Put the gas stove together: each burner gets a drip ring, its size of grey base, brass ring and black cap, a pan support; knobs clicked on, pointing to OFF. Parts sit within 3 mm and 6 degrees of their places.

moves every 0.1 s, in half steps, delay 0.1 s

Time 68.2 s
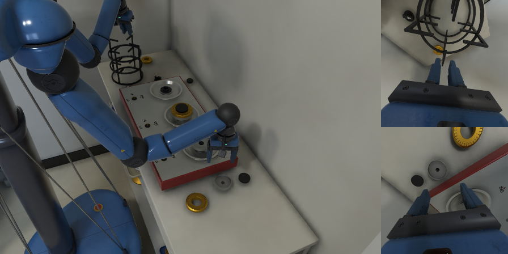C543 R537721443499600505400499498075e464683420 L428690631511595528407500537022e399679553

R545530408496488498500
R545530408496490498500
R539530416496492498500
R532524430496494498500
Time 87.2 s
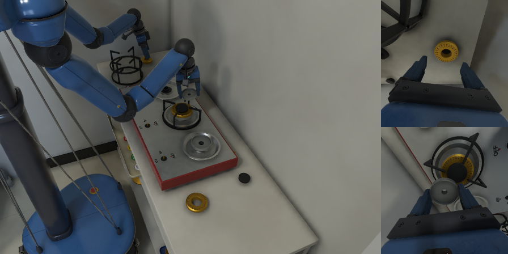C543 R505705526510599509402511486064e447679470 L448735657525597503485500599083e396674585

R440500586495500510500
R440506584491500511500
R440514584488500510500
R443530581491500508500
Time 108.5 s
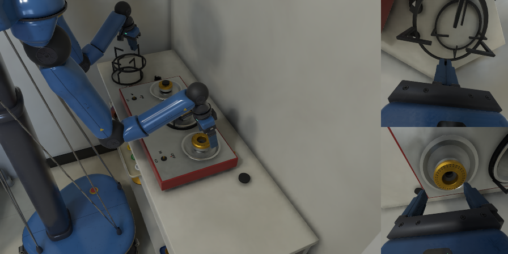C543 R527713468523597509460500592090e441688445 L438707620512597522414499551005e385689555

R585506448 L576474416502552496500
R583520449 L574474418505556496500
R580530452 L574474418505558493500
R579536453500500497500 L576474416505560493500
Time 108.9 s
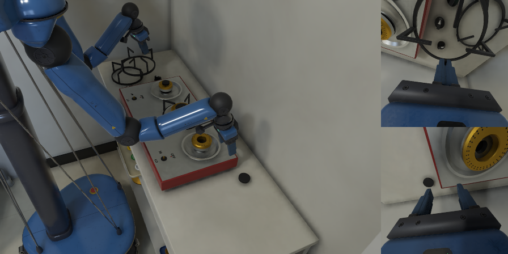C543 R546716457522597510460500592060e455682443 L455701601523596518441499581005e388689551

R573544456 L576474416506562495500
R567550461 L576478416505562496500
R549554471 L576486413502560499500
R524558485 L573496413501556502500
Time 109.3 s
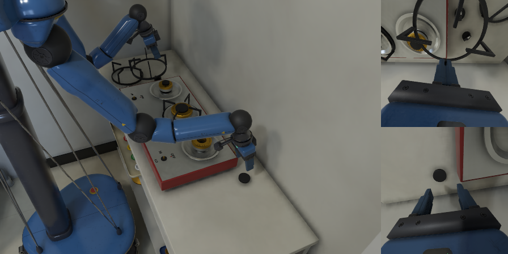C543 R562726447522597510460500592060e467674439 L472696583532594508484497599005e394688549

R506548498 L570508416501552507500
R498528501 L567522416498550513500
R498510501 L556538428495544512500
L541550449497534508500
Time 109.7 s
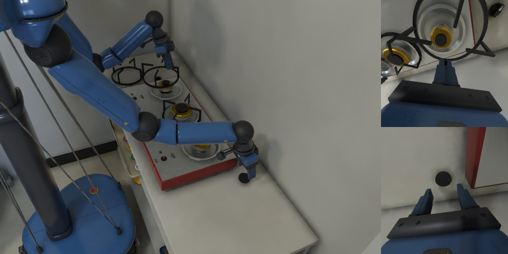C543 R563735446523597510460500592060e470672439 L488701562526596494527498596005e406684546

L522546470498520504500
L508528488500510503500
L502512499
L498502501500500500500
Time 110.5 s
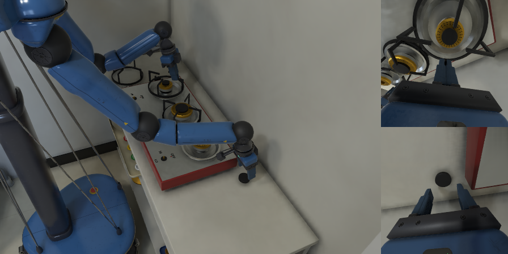C543 R563735446523597510460500592060e470672439 L492708558523597491537500593005e407684545

R499542498 L497522503
R499546498 L498528501
R500536500 L497526500
R500520500 L497518500
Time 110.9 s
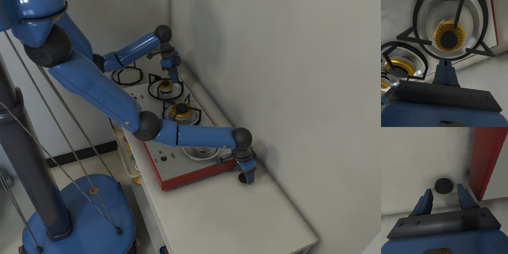C543 R563743446523597510460500592060e471672439 L491713558523597491537500593005e406685545

L500508500
hold
R497500500
hold
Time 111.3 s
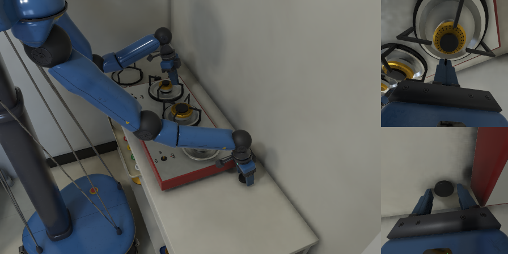C543 R563745446523597510460500592060e472671439 L491715558523597491537500593005e405685545

hold
R500500500500500500460 L499500498500500500512
R500500500500500500460
R500498500500500500460
L498500501
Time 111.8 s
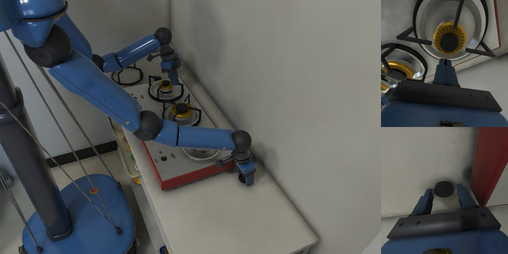C543 R563745446523597510460500592057e472671439 L491715558523597491537500593005e405685545

R500498500500500500460
R500500500500500500490 L500500500
R500494500500500500490 L500496500
R498472501500500500490 L498476501
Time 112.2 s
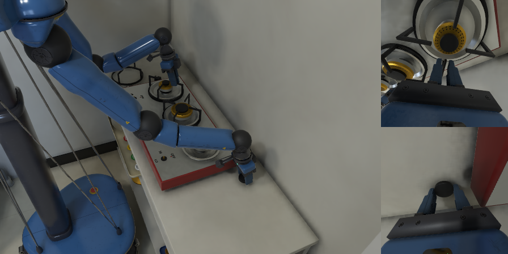C543 R563745446523597510460500592043e472671439 L491716558523597491537500593017e405685545

R496446501 L491456505500498500506
R491420505 L466462522500488500500
R481406511 L440480541500474500500
R457412524 L421492555500462500500
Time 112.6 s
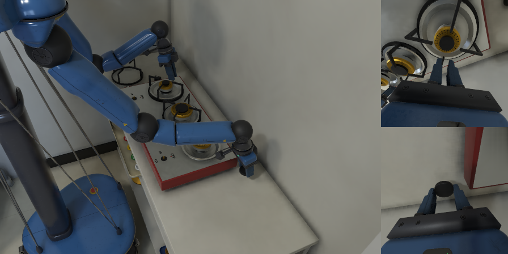C543 R562731447523597510460500592043e469673439 L486709562524597493531500595017e404685546

R438426535 L410498562500454500500
R426440543 L407500564500446500500
R420450548 L407502567500440500500
R417458551 L407506567500436503500
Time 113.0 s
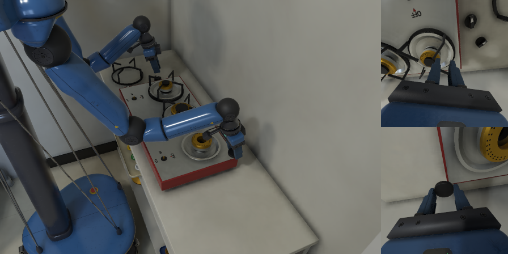C543 R546715457524597510460501592043e456681442 L464708577525597503487500599023e387690545

R414462550 L407512564500432503500
R413470552 L407518564501432502500
R414482550 L407522564501432502500
R432506540 L407524564500434500500
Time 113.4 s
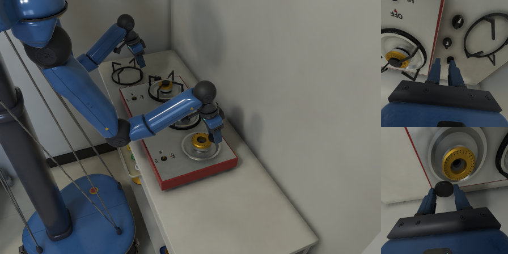C543 R529708466524597510460501592043e447686444 L447711590521597513445500584023e379692542

R454524529 L407526564500438500500
R476524515 L409526563501444502500
R491516505 L415526558501452502500
L440536541501462502500
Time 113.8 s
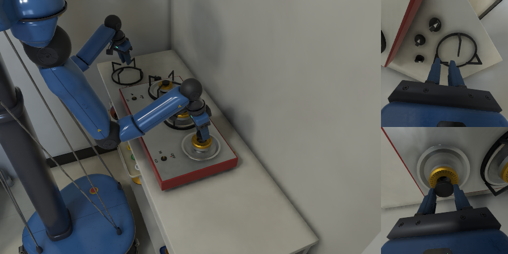C543 R521712472523597510460500592043e438689445 L426716604513597521414501551023e371692537

L467544523501474502500
L485534510501486502500
L495520504
L500508500
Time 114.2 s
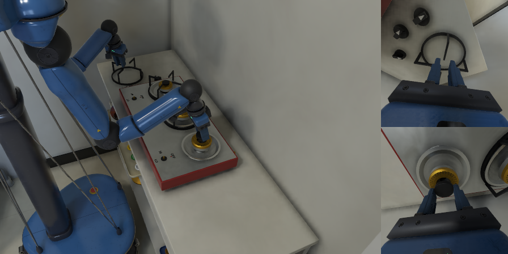C543 R520713472523597510460500592043e437689445 L419724608509597523407500536023e369692535

hold
hold
hold
R500508500 L503518500
R500516500 L503536500500502500500
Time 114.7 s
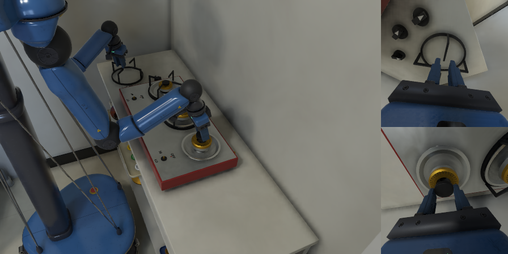C543 R520713472523597510460500592043e437689445 L420725608509597523407500536023e369692534

R500518500 L503538500
R500516500 L500530500
R500512500 L500518500
R500508500
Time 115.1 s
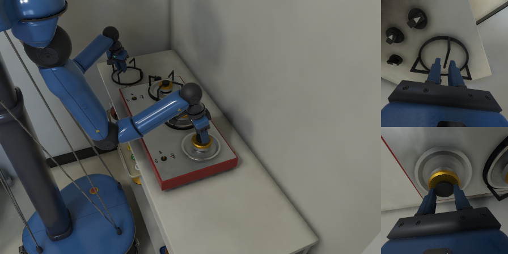C543 R521716472523597510460500592043e436689444 L420732608509597523407500537023e368692533

hold
hold
R500500500501500502511 L500498500500500500478
hold
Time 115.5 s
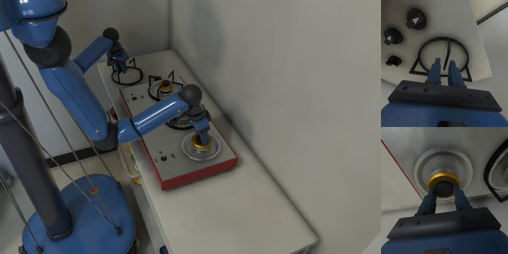C543 R521718472523597510460500592043e436689444 L420733608509597523407500537023e368692533

R500500500500500500500
hold
hold
hold
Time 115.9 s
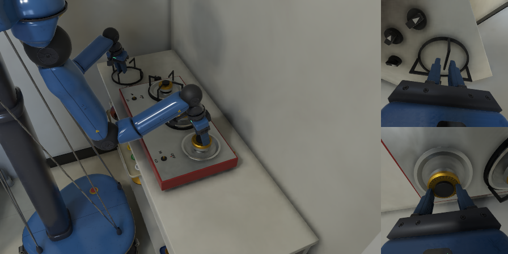C543 R521718472523597510460500592054e436689444 L420733608509597523407500537023e368692533

hold
hold
hold
hold
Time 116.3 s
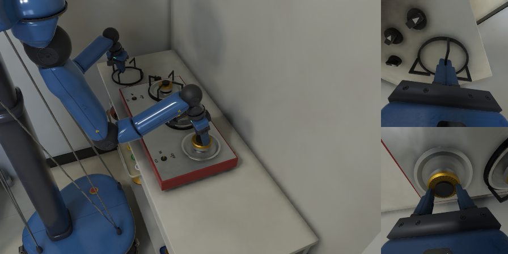C543 R521718472523597510460500592054e436689444 L420733608509597523407500537005e368692533

R499496498 L500496497
R499480493 L503472492500502500500
R499464480500500500525 L508444485502504499500
R499464453498500504500 L521426466502510499500
R497476426497500508500 L534418444500516500500
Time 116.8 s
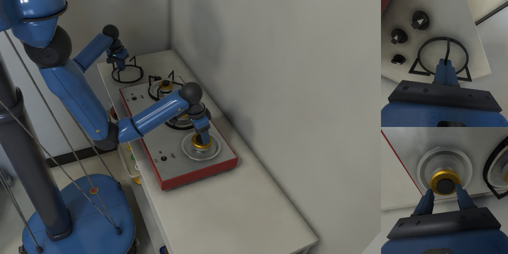C543 R520713470523597510460500592054e437689444 L421727607509597523408500538005e368692533

R498490409495500510500 L540416433502518499500
R499502401494500508500 L543420431503522497500
R499508401493500504500 L545422430506524489500
R497510402491500502500 L546424431513526481500
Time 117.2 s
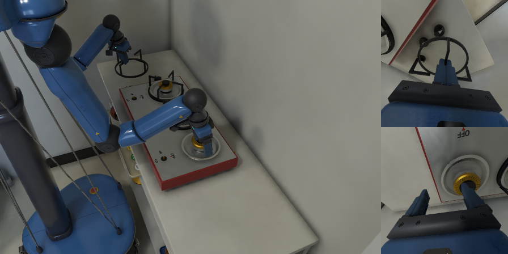C543 R520711451517598507460500592079e439689440 L429709593513597523414500551005e369692535

R497510402490500504500 L549436426511528480500
R497510405490502504500 L554452416507530483500
R497508420493502504500 L558472408504530489500
R499508440495500504500 L560488404500532494500
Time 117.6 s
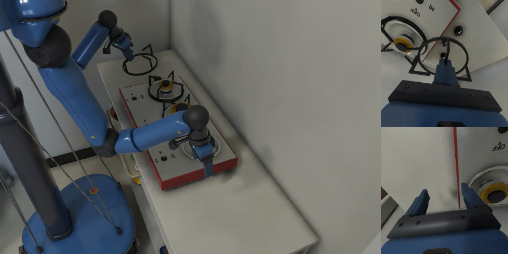C543 R519713427514599500461506592079e439689434 L442695574532592525429506570005e367692535

R501504465497500503500 L560494401499532496500
R501500483 L561494400497534497500
L558494399499534498500
L558496399499534498500
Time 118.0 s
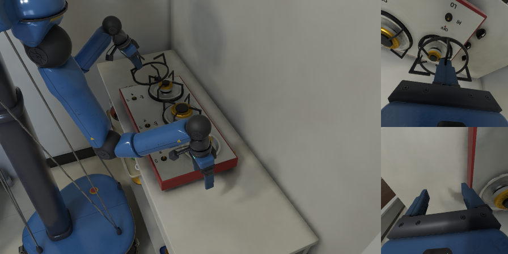C543 R519714420512599499460506592079e440688433 L453694555538591517445507583005e371692536

L558498399499534498500
L557498398500536500500
L557498398501536502500
L557500398501534504500
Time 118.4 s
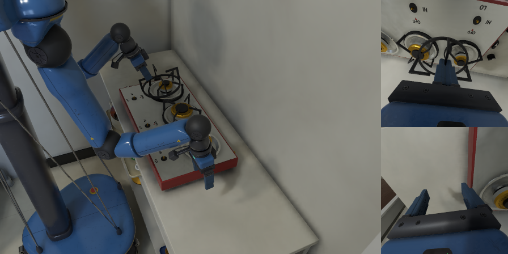C543 R519714420512599498460506592079e440688433 L465693533540591507468507595005e381692535

L556500399502532506500
L556500399502532506500
L557500401502532506500
L558500402505532509500
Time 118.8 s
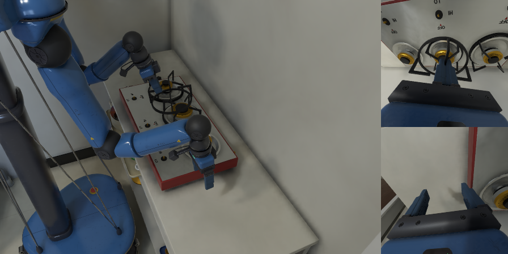C543 R519714420512599498460506592079e440688433 L477693511537593499492504600005e396688529

L565498410506530513500
L571498417505528515500
L579500424504526510500
L582502427501524504500
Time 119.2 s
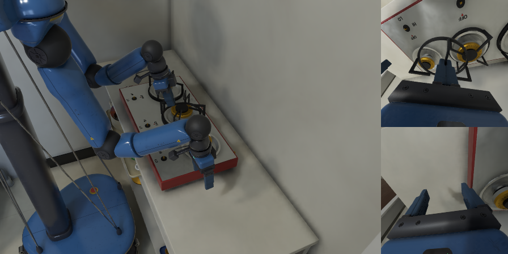C543 R519714420512599498460506592079e440688433 L494694489525597495517500598005e417677516

L574516436500522500500
L561536448499520498500
L537556466499516498500
L518564484499510498500
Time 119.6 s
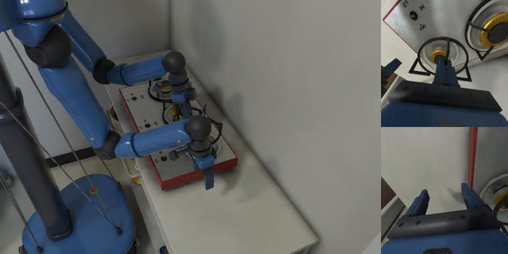C543 R520714420512599498460506592079e440688433 L507698477522597493531500595005e425669512

L506550495500506497500
L501524502
L498508501
hold
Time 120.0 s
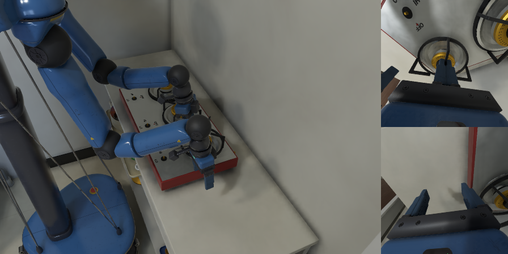C543 R519714420512599498460506592079e440688433 L510708475523597491536500593005e425670512

hold
hold
L500510500
L498520501
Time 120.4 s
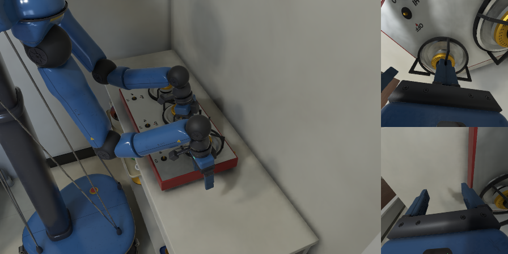C543 R519714420512599498460506592079e440688433 L510710475523597491536500593005e425670512

L498526501
L500528500
L500520500
L500508500
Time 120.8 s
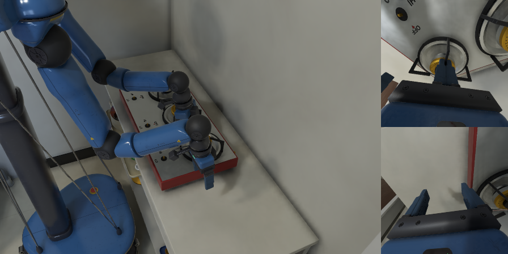C543 R519714420512599498460506592079e440688433 L510715475523597491536500593005e424671512

hold
hold
L498502501500500500512
hold
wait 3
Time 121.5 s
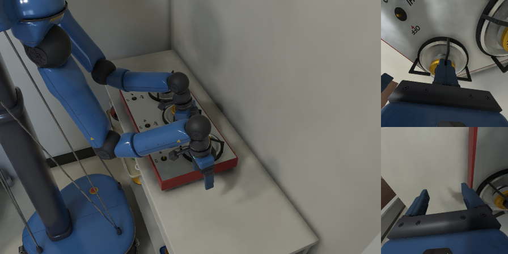C543 R519714420512599498460506592079e440688433 L510715475523597491536500593007e424671512

hold
L500486500
L500462503
L493456522500494500511
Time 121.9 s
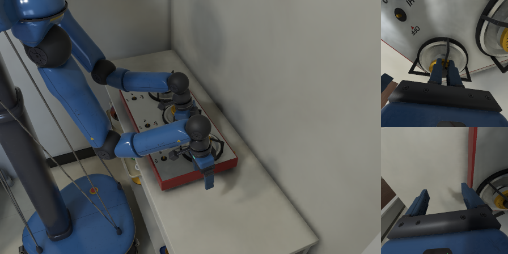C543 R519714420512599498460506592079e440688433 L509715475523597491536500593017e424671512

L483470554500482500500
L476488582500468500500
L472496599498458501500
L468498607500450500500
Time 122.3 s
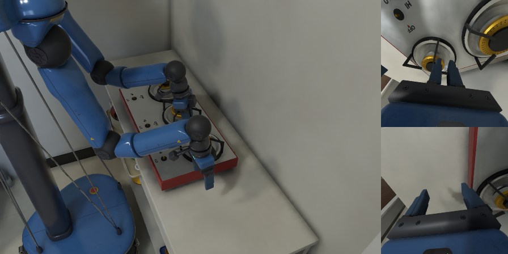C543 R519714420512599499460506592079e440688433 L506708486524597494524500597025e421674517

L465500609500444500500
L465500609500438500500
L466500611501434502500
L466500611501430502500
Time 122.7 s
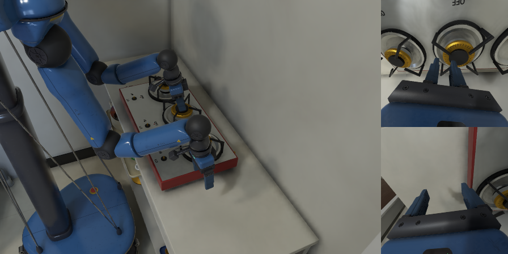C543 R519714420512599498460506592079e440688433 L499708510525597504482501598028e413681525

L465500609501426502500
L464500611500424500500
L464500611500422500500
L464500608500422497500
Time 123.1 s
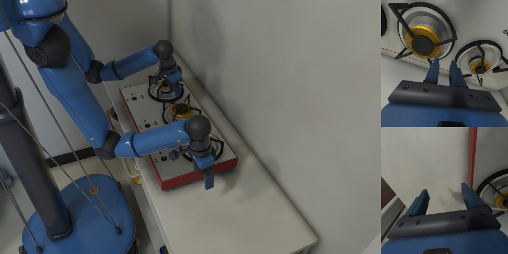C543 R519714420512599498460506592079e440688433 L491708534518597516432501574028e408684532

L465500607501422492500
L465500607500422487500
L467498608500422487500
L467498608500422487500
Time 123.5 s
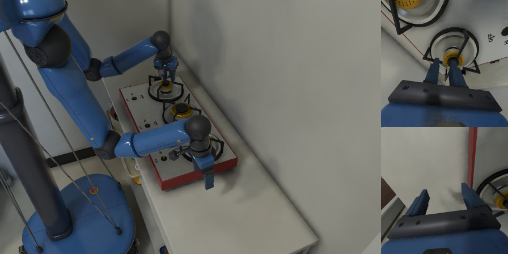C543 R519714420512599498460506592079e440688433 L484708558512596524403506522028e405686539

L464500608498424489500
L464502605498428489500
L466504601498430491500
L466522593494434500500
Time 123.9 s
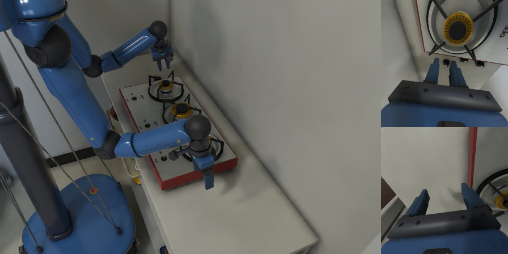C543 R519714420512599498460506592079e440688433 L476708582505596527408515465028e403686546

L467550581491438511500
L468570573489444518500
L472576569489448518500
L477576556492456512500
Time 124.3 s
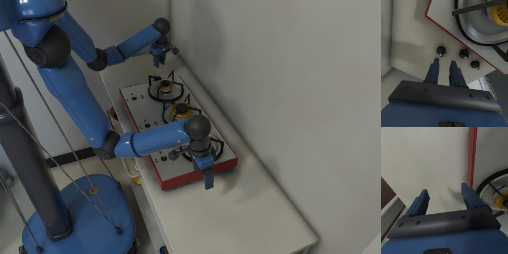C543 R519714420512599498460506592079e440688433 L468718601488597519434506425028e407682555

L485572537497466505500
L490554519501478502500
L497530505502490499500
L500512500
